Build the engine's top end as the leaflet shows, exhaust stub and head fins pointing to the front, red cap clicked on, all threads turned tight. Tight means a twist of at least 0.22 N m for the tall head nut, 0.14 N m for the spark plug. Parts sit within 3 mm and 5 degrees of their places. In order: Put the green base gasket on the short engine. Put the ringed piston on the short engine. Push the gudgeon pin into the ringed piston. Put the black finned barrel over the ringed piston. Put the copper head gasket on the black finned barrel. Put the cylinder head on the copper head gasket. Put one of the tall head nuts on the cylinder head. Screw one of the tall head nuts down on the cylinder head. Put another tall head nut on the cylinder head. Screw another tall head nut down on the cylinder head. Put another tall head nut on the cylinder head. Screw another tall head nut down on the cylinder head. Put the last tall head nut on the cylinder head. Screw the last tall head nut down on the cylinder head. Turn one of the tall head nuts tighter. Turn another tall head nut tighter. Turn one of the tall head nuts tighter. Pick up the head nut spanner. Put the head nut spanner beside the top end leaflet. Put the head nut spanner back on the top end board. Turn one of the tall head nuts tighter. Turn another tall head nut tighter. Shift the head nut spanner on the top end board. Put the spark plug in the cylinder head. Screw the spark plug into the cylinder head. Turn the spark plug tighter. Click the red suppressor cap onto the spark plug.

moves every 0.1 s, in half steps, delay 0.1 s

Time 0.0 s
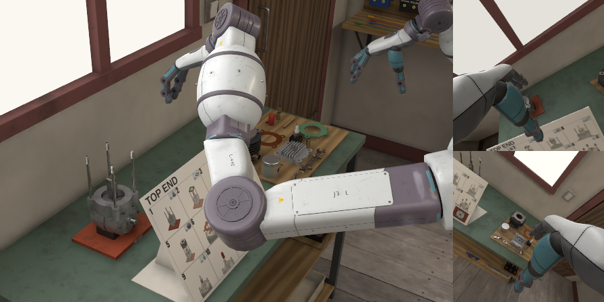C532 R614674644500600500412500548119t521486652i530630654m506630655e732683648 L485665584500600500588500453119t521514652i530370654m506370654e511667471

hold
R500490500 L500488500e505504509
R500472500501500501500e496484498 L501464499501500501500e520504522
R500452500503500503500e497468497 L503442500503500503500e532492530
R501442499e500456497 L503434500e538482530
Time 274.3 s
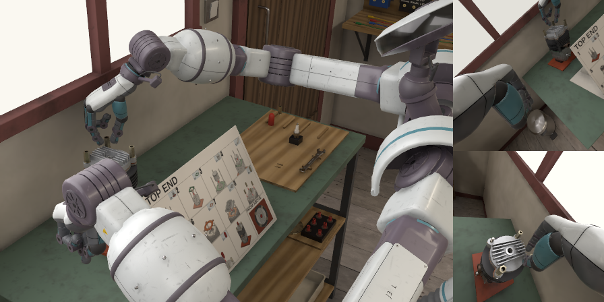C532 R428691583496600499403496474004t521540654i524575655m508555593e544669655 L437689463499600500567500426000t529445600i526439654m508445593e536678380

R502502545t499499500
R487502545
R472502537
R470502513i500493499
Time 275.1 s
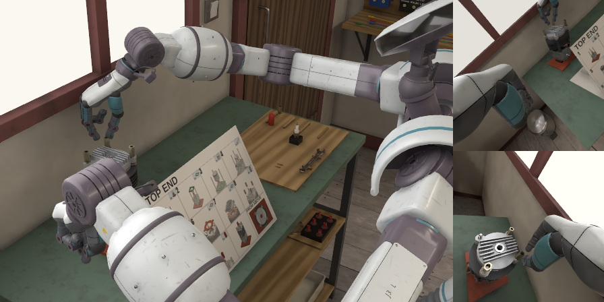C532 R424691589497600499403496474004t520540653i524574655m508555593e544668655 L437689463499600499567500426000t529445600i526439654m508445593e536678380

R527500470t507504500
R527500484t510508500
R515500495t506506499
Rt501502500
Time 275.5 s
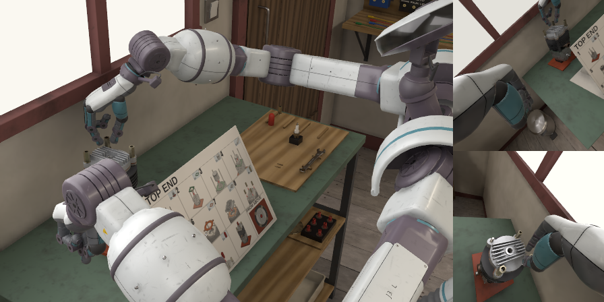C532 R428691583496600499403496474004t521540653i524575655m508555593e544669655 L437689463499600500567500426000t529445600i526439654m508445593e537678380

Rt499499500
hold
hold
R509500508t499500500
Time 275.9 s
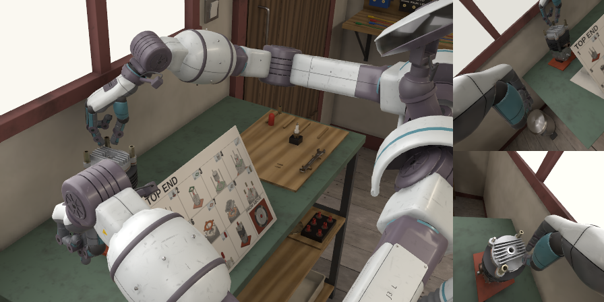C532 R428691583496600499403496474003t522542653i524575655m508555593e544670655 L437689463500600500567500426000t529445600i526439654m508445593e537678380

R515500519t499500500
R509502538
R493502547
R477502541i499497499
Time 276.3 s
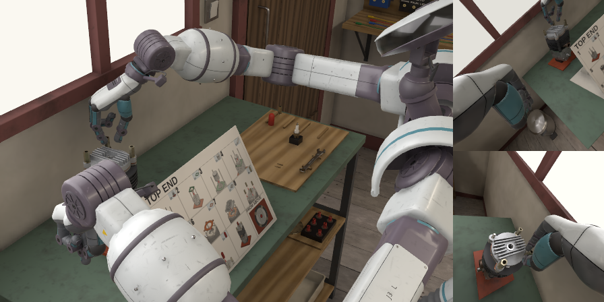C532 R430691586496600499404496474004t521541653i524578656m508555593e547670658 L437689462499600500567500426000t529445600i526439654m508445593e537678380

R469502526i500492498
R470500497i500495499e483490482
R476498479i500499500
R494498459
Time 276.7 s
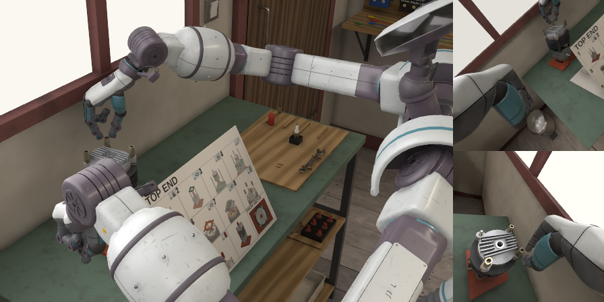C532 R425691592496600498403496474003t521541653i524574655m508555593e545669656 L437689464500600499567500426000t529445600i526439654m508445593e536678380

R507498453i500501500
R522500463
R531500480t510507499
R531502501t509508498
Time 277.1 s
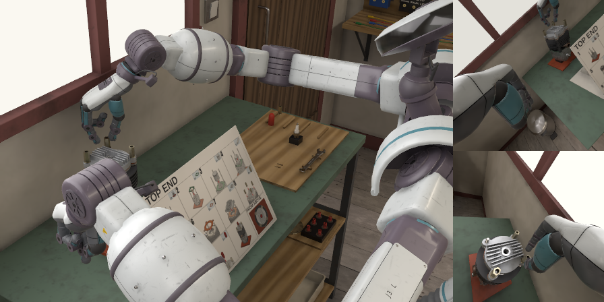C532 R426691585496600499403496474009t516535654i524574655m508555593e543669654 L437689463500600500567500426000t529445600i526439654m508445593e536678380

R522502517t503503499
R506502538t499500500
R491500549e514496515
R477502541t498499501e502490504
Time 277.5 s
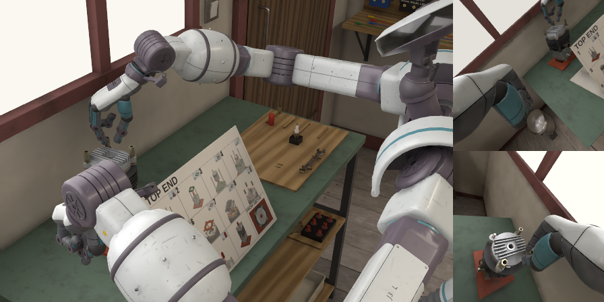C532 R430691586496600499404495474002t523543653i525576655m508555593e547670657 L437689462499600500567500426000t529445600i526439654m508445593e537678380

R469502526i499494499
R472500499i500495499
R478496480i500499500
R494498459
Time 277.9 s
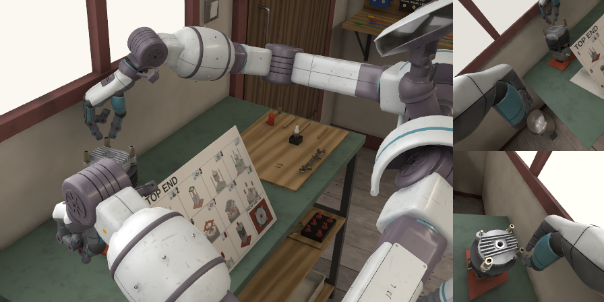C532 R426691592496600499403496474003t522541653i524575655m508555593e545669656 L437689463500600500567500426000t529445600i526439654m508445593e536678380

R507500453
R522500463
R531500480t509506499
R528500501t508508498
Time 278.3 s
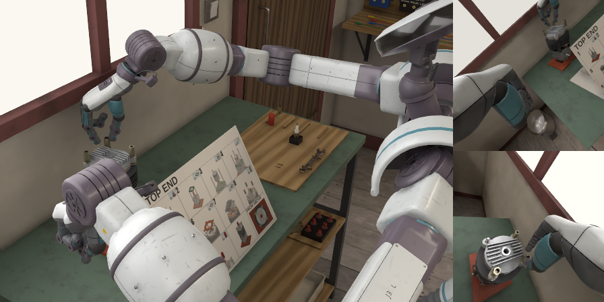C532 R426691585496600499403496474009t517536654i524574655m508555593e543669654 L437689463499600500567500426000t529445600i526439654m508445593e536678380

R522502517t502503499
R506502538t499500500
R493502547e514494515
R478502542
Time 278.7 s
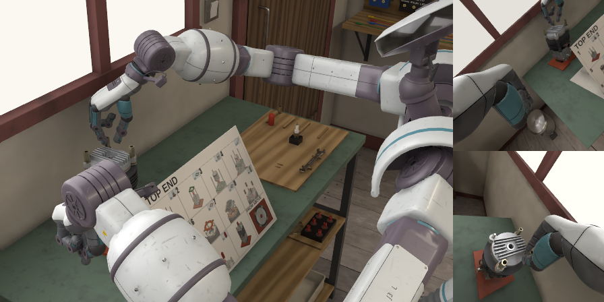C532 R430691585496600499403496474002t523543653i524575655m508555593e546670658 L437689462499600500567500426000t529445600i526439654m508445593e537678380

R469502526
R472502499i500495499
R476498479i500499500
R492498461
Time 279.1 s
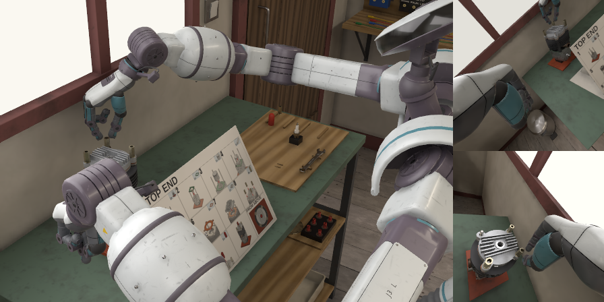C532 R425691591496600498403496474002t522542653i524575655m508555593e545669656 L437689463499600499567500426000t529445600i526439654m508445593e536677380

R507498453i500501500
R522500463
R531500480t510506500
R530500500t509508499
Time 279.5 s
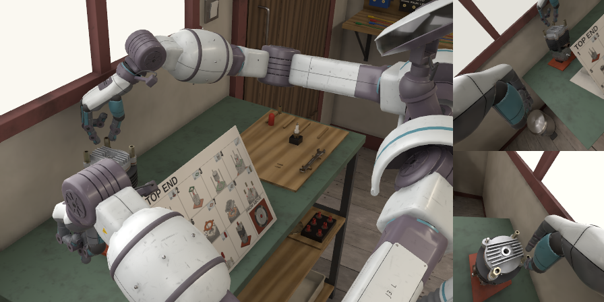C532 R426691585496600499403496474009t516535654i524575655m508555593e543669654 L437689463500600500567500426000t529445600i526439654m508445593e536677380

R522502517t503503499
R508502539t499500500e518496522
R491502549e512492516
R477500541
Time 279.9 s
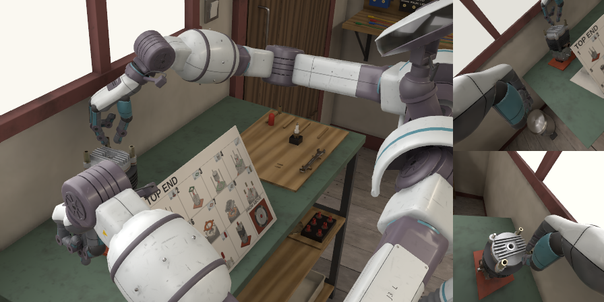C532 R430691586496600499404496474003t523542653i524576655m508555593e547670658 L437689462499600500567500426000t529445600i526439654m508445593e537678380

R469502526i499493499
R472498499i500495499
R478498480i500499500
R494498459
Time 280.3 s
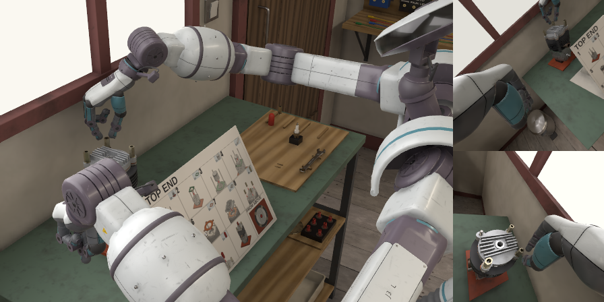C532 R425691592496600498403496475003t522541653i524574655m508555593e545669656 L437689463499600499567500426000t529445600i526439654m508445593e536678380

R507498453i500501500
R522500463
R530500479t509507499
R521500492t507508498
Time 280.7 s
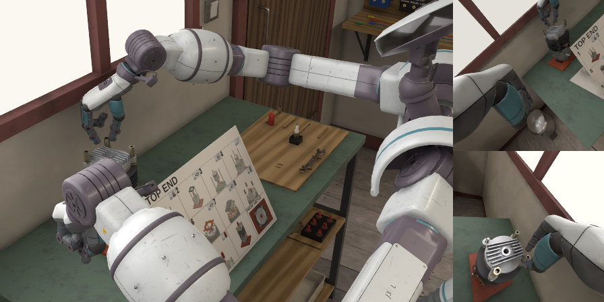C532 R426691584496600499403496474009t517535654i524574655m508555593e543669654 L437689463500600500567500426000t529445600i526439654m508445593e536678380

Rt502503499
Rt499500500
R500502503
hold
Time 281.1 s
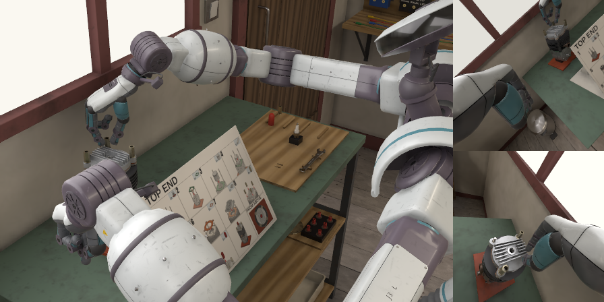C532 R428691583496600499403496474001t523543653i524575655m508555593e544670655 L437689463499600500567500426000t529445600i526439654m508445593e537678380

hold
R509500508t500499500
R515500519
R506502538e518494522
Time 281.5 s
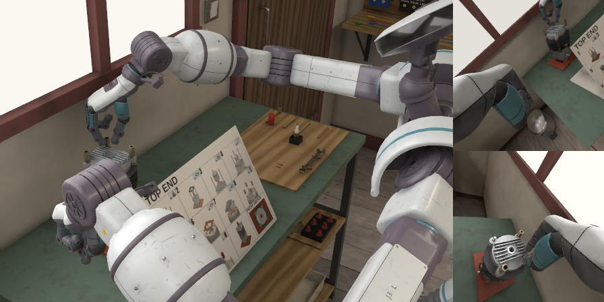C532 R429691584496600499403496474002t522542653i524575655m508555593e545670656 L437689463499600500567500426000t529445600i526439654m508445593e536678380

R491502546e514494515
R475502542
R469502526i499493498
R472500499i500495499
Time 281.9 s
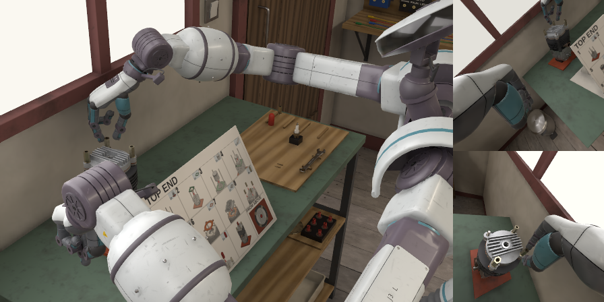C532 R429691589496600499404496474006t521541653i524581656m508555593e547669658 L437689462499600500567500426000t529445600i526439654m508445593e537678380

R478498480i500499500
R492496461
R507498453i500501500
R522500463t504503500
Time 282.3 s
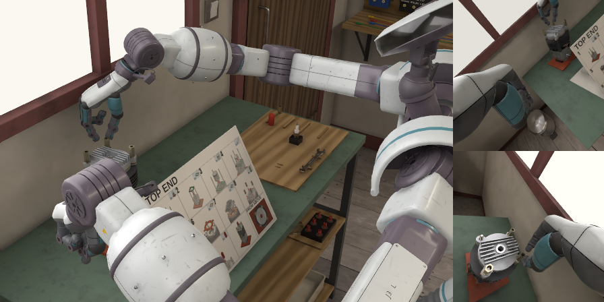C532 R424691588497600499403496475006t518538653i524574655m508555593e544669654 L437689463500600500567500426000t529445600i526439654m508445593e536678380

R531502480t509507500
R528500501t507509499
R522500517t502503499
R509502538t499500500e518496522
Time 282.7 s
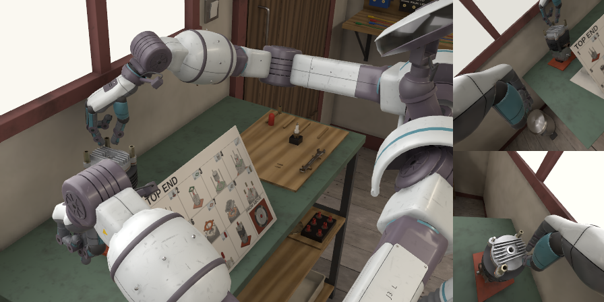C532 R428691583496600499403496474004t522541653i524575655m508555593e545670656 L437689463500600500567500426000t529445600i526439654m508445593e537678380

R493502547
R477502541
R468502530i499494499
R470500500i500495499
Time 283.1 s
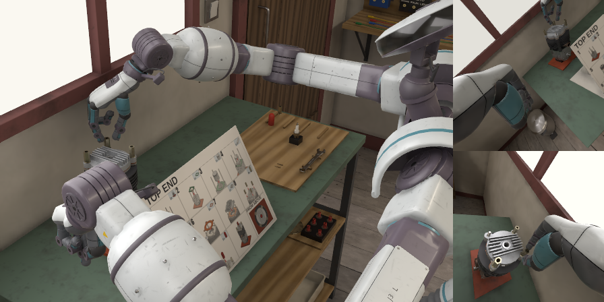C532 R428691590496600499404496474004t522542653i524578655m508555593e547669658 L437689462499600500567500426000t529445600i526439654m508445593e537678380

R478498480i500499500
R492498458
R507498453
R523500462
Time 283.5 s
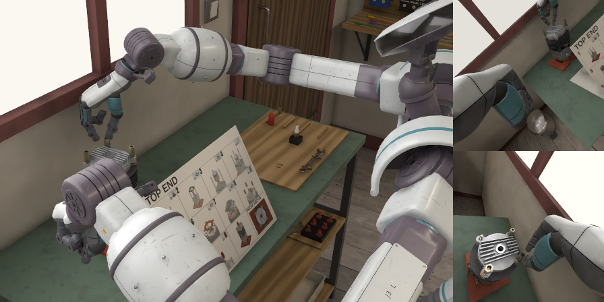C532 R424691588497600499403496475005t517539653i524574655m508555593e544669654 L437689463500600500567500426000t529445600i526439654m508445593e536678380

R530500479t510506499
R521500492t510508499e511498512
Rt502502500
Rt499500500
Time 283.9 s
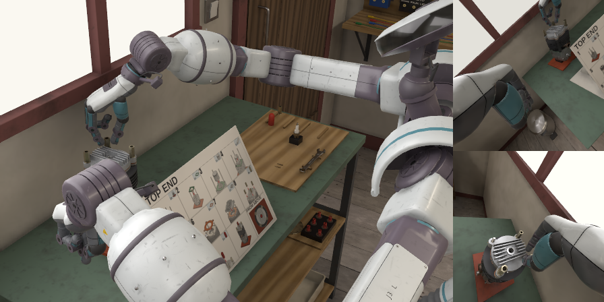C532 R428691583496600499403496474003t522541653i524574655m508555593e544670655 L437689463499600500567500426000t529445600i526439654m508445593e537678380

hold
hold
hold
R501470499t500496500i500504500
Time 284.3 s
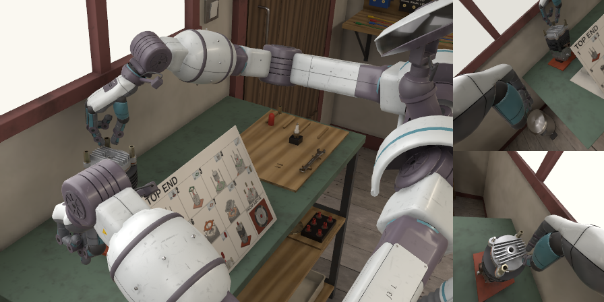C532 R428691583496600499403496474003t522542653i524574655m508555593e545669655 L437689463500600500567500426000t529445600i526439654m508445593e537678380

R503442503t500494500i499507500
R517428520500502500500i499506500
R535442542500504500500
R550474567500508500500e547486553
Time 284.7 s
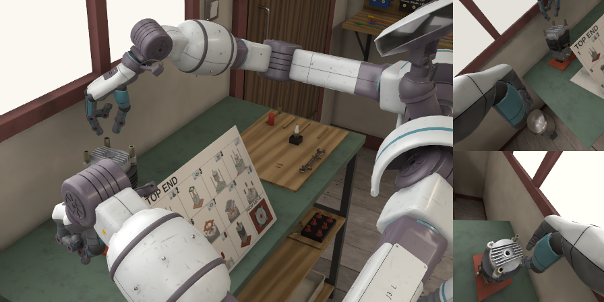C532 R429683584496600499403496475009t522538653i523579655m508555593e544665656 L437689463500600500567500426000t529445600i526439654m508445593e537678380

R560510580500510500500e567504566
R564532587499510499500
R567534587499508499500
R566534586500508497500
